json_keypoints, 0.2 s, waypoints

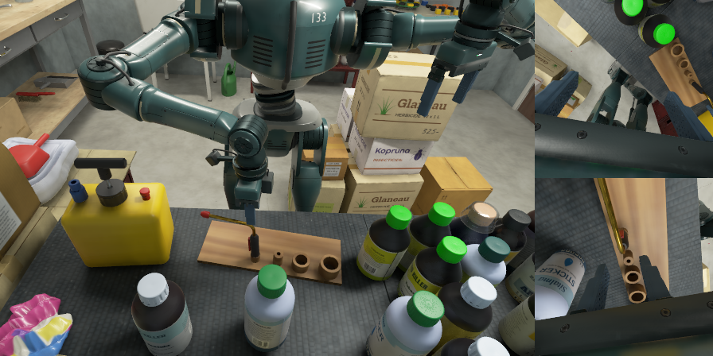R 425 -75 196, 0 6 -100, -99 16 1, 40. L 327 307 438, 1 0 -100, 52 -85 0, 110. Base. Camera 908 -79 731, -75 5 -66, 1 100 6
{"right": {"points": [425.4, -82.5, 316.1, 454.9, -79.8, 196.1, 396.0, -70.4, 196.6]}, "left": {"points": [326.5, 306.9, 558.0, 361.0, 251.7, 438.1, 293.3, 362.7, 438.0]}, "base": [0.0, 0.0, 0.000]}

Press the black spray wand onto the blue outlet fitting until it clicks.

{"right": {"points": [425.1, -82.3, 286.1, 454.9, -79.4, 166.2, 395.9, -70.8, 166.5]}, "left": {"points": [326.4, 306.2, 558.4, 360.9, 250.9, 438.4, 293.2, 361.9, 438.3]}, "base": [0.5, 0.8, 0.000]}
